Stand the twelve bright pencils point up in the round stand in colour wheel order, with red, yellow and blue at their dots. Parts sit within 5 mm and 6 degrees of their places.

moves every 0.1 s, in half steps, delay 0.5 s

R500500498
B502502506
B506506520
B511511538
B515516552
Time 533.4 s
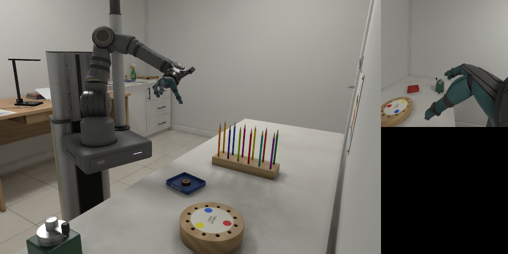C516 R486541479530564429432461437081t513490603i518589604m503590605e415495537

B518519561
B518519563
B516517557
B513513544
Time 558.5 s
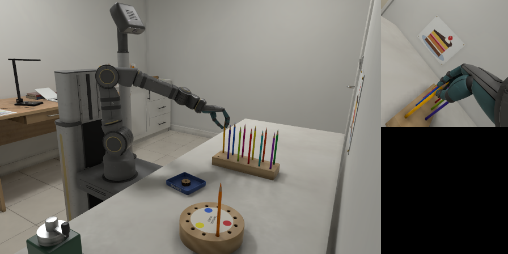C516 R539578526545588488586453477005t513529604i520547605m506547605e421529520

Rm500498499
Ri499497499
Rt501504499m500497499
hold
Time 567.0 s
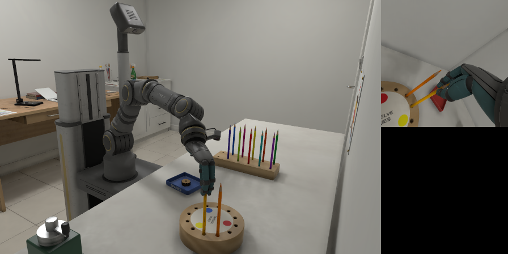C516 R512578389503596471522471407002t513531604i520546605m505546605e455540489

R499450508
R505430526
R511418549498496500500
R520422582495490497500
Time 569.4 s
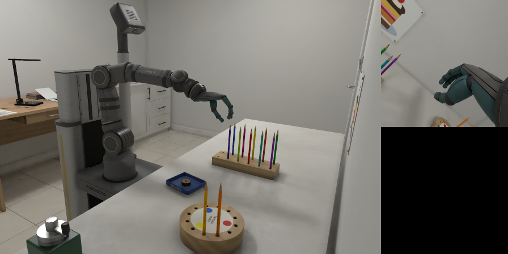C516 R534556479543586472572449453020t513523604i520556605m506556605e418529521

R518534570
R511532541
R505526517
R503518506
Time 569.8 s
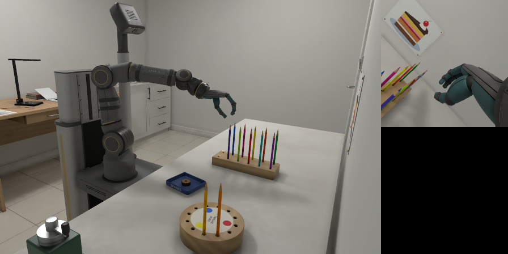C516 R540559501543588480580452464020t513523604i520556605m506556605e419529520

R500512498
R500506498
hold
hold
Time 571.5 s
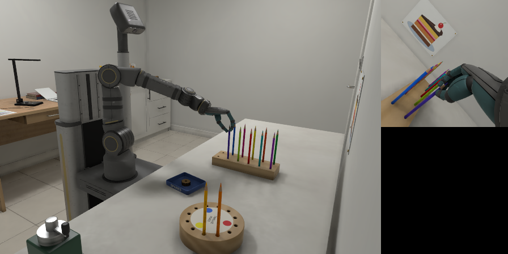C516 R542578511543588482581453466005t513530604i520548605m505547605e424529522

hold
R501498496i500499500m500498500
Rt500501500
hold
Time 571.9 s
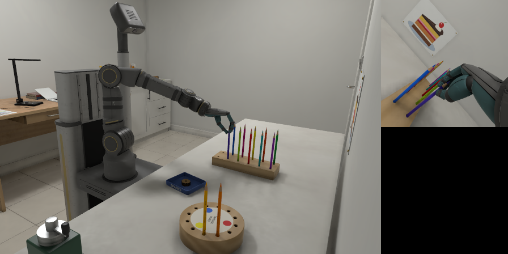C516 R542579511543588482581453466004t513530604i520548605m505547605e424529522

Rt500502499i500498499m500499499
hold
hold
Rt500502500m500499500
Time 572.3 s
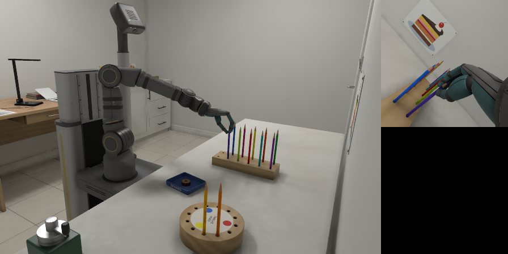C516 R542579511543588482581453466004t513530604i520548605m506546606e424529522

hold
Rt500505499i499498500m500497499
Rt500506498
Ri499497499
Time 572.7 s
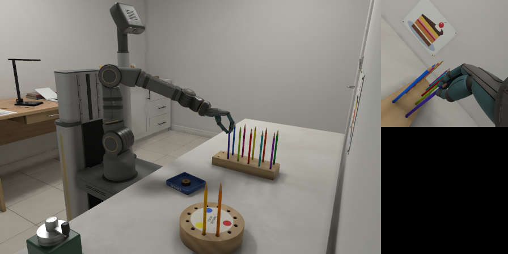C516 R542579511543588482581453466002t513531604i520546605m506545605e424529522

hold
Rm499497499
hold
hold
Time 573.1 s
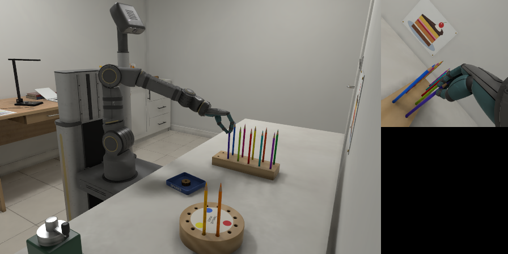C516 R542579511543588482581453466001t513532604i520547605m506545605e424529522

R501486496504500510500
R503472493508502521500m500500499
R505454495513500530500t501503499
R506446497516500534500
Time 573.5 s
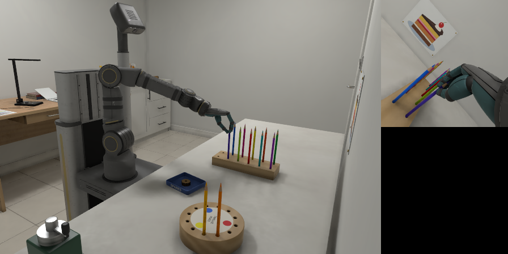C516 R542579511543588482581453466000t513532604i520546605m505544605e424529522

R504444501513498528500
R502448502
R500464502504498510500m500500501
hold
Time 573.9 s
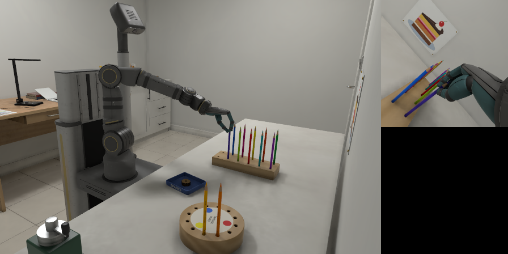C516 R542576510538591483584459464000t512533604i520546605m505543604e425528520

hold
hold
hold
R498496486
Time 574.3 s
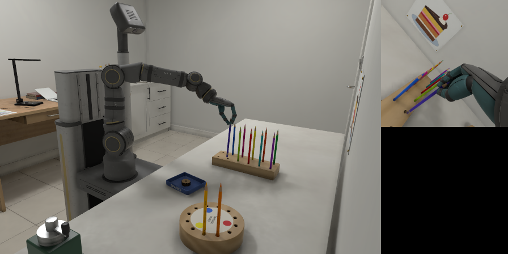C516 R543568510524596489589473462000t513533603i520546605m505543604e428528518

R495494472500500498500
R488488445497504494500
R482484420494510489500
R473482395490520479500
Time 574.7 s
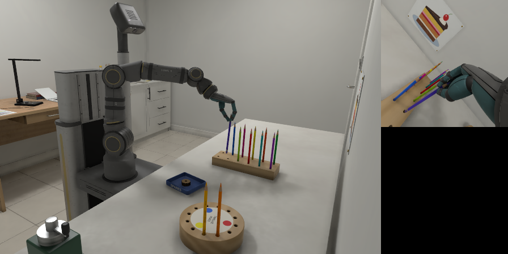C516 R542566510523597490589474462000t513533603i520546605m505543605e429528518

R469482382485526474500
R467484372483532473500
R469486367484536476500
R468490364487540482500
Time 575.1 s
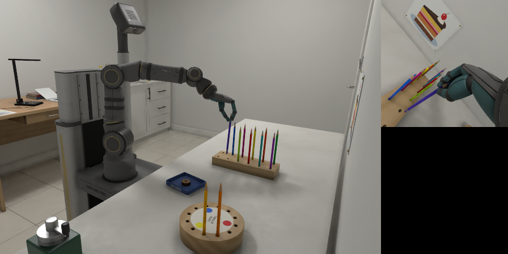C516 R541565504525596488588472461000t513533603i520546605m505543605e427528518

R469492361490542490500
R469494359493544495500
R471496359495544497500
R473500357502544502500
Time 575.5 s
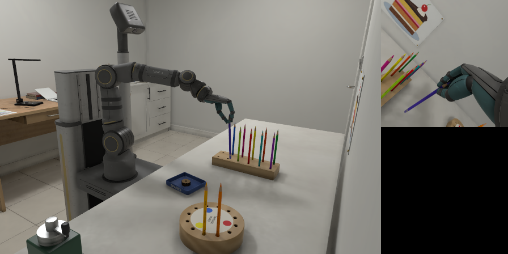C516 R536562482536590474574455449000t513533603i520546605m505543605e422529520

R473502357507542505500
R472506355516540509500
R472508355520536513500
R473514360522532512500
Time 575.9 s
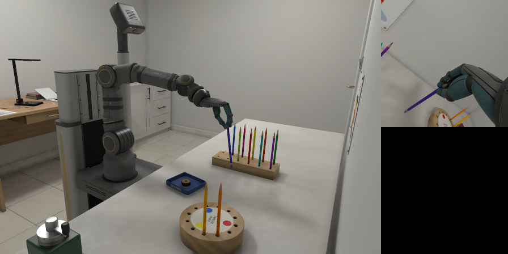C516 R532561462533587464560451437000t513533603i520546605m505543605e425528520

R475518370520526511500
R480522396514516508500
R482524422
R490524455
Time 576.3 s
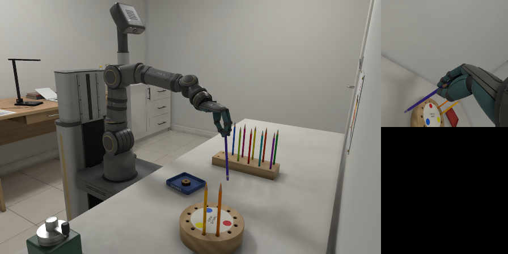C516 R528562439521591464546458422000t513533603i520546605m505543605e435529513

R494522477
R499516492
R499512496
hold
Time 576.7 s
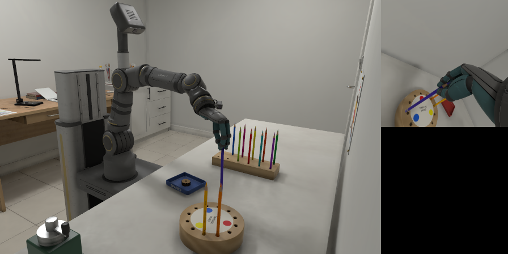C516 R524565422512595471539468414000t513533603i520546605m505543605e443531505

hold
hold
hold
hold
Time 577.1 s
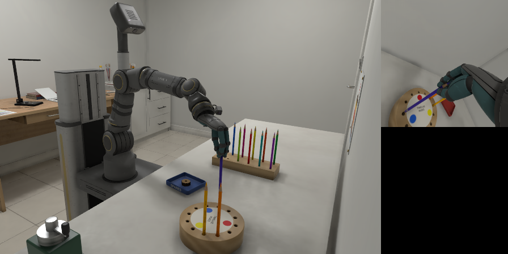C516 R523568419512595471539468414000t513533603i520546605m505543605e444531503

hold
R500500502
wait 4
R498502500
R496506501
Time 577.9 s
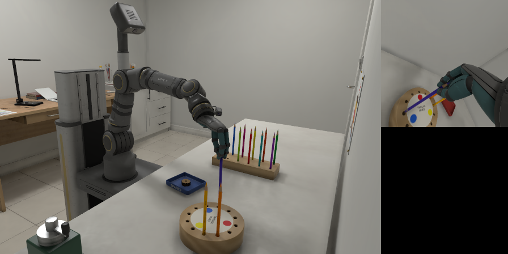C516 R523569419512595470539468414000t513533603i520546605m505543605e444531503

R496508501
R498510498
R498512498
R500514498
R502524498
R502534500
